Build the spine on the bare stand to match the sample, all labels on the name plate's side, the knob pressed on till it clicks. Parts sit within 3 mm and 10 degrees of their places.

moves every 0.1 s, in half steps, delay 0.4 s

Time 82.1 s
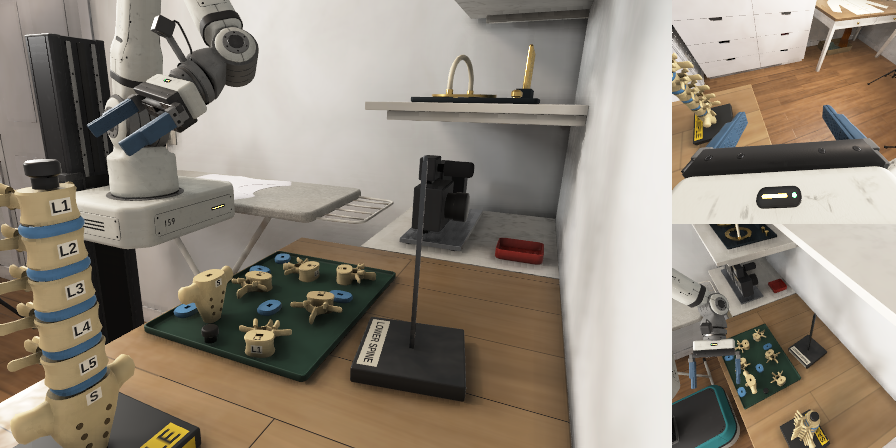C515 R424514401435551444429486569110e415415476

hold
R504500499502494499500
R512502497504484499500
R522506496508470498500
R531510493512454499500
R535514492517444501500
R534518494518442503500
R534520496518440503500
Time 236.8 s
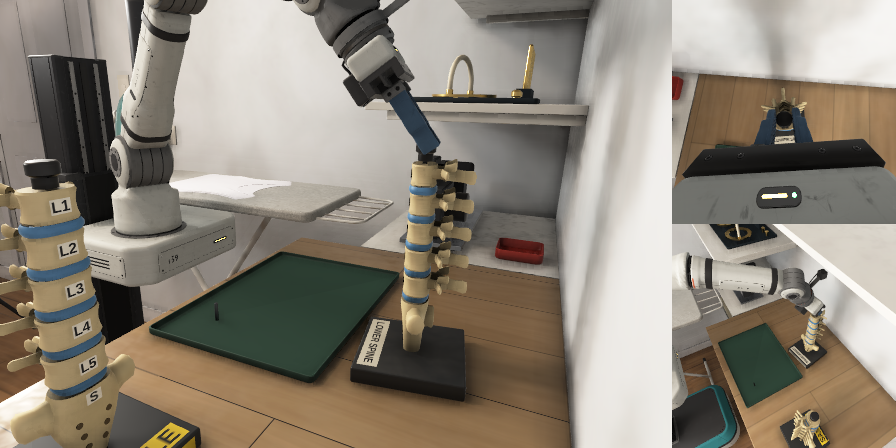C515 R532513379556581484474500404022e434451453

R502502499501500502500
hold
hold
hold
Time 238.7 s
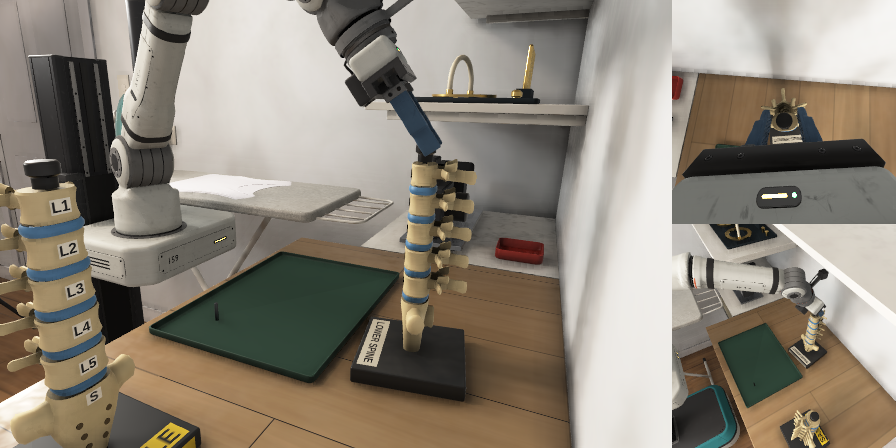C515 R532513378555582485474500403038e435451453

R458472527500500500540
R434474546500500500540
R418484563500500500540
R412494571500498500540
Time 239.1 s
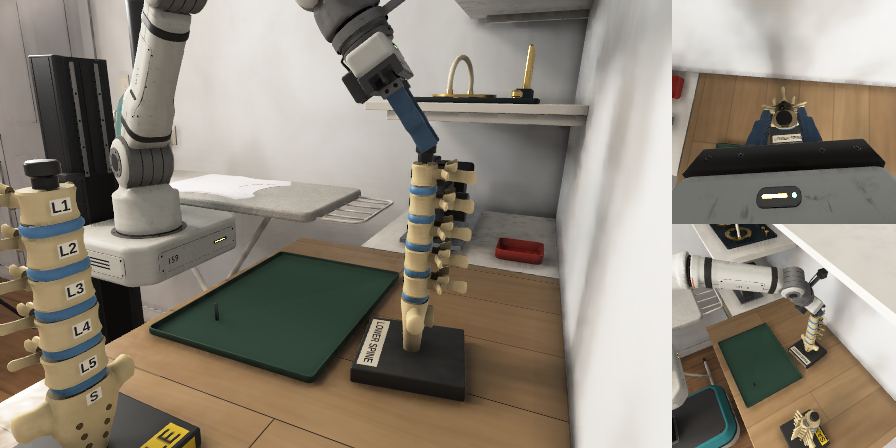C515 R531512379555582485474500403038e434450454

R421502566501500502540
R433506557501500502540
R453506541
R472504525
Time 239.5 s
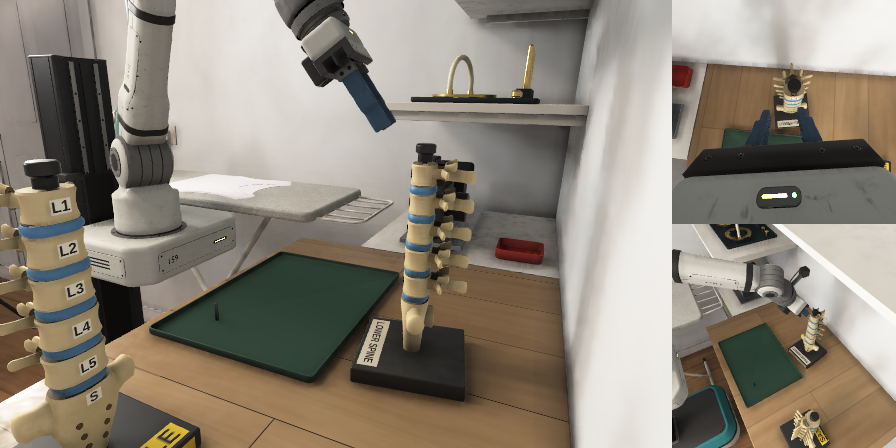C515 R516508389556582485474500403038e423442463

R488504510
R497502503
hold
hold
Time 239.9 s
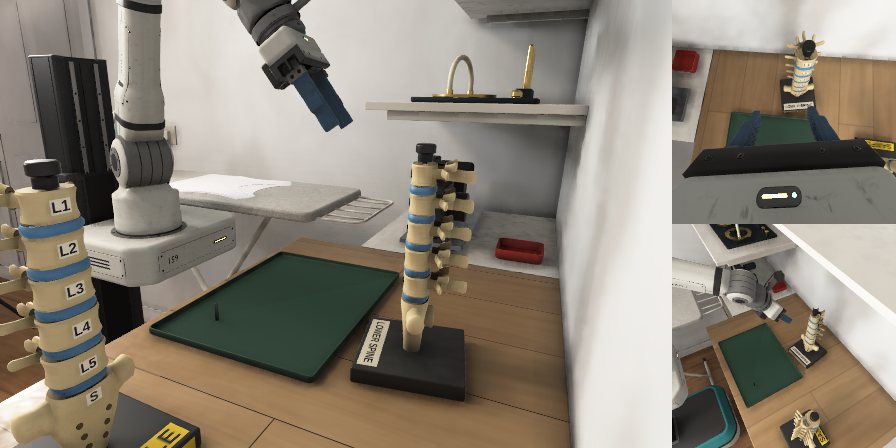C515 R504508400556582485474500403071e411436475

hold
hold
hold
hold
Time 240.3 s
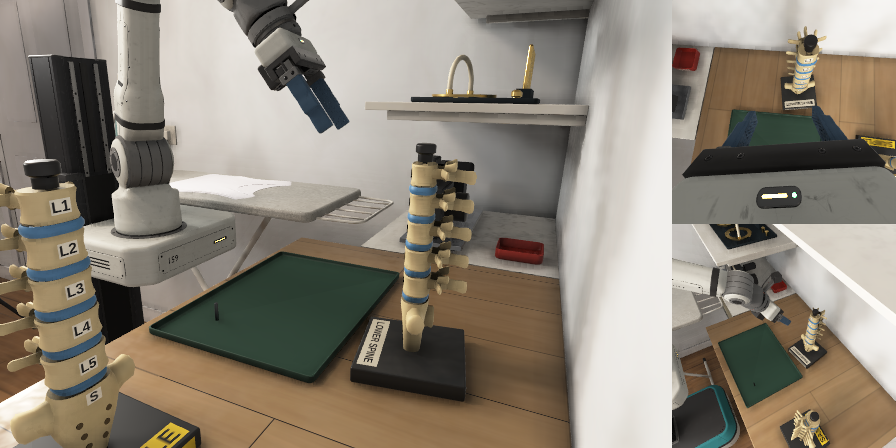C515 R503509401555582485474500403080e410436476

hold
hold
hold
hold
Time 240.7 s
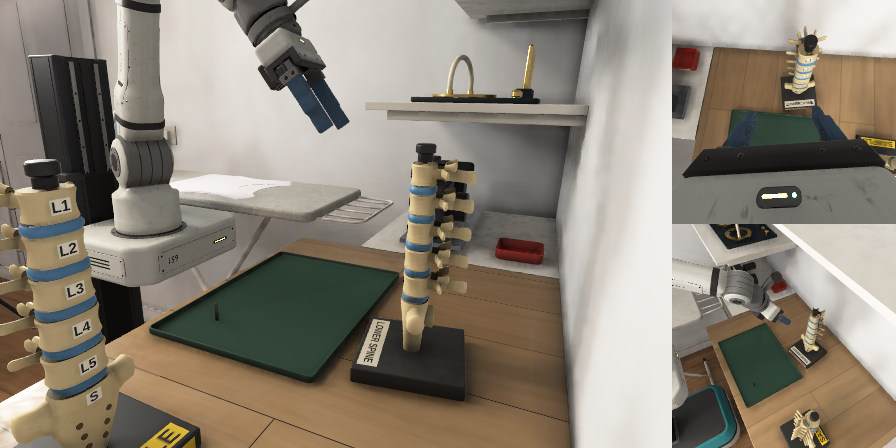C515 R503509401555582485474500403080e410436476

done
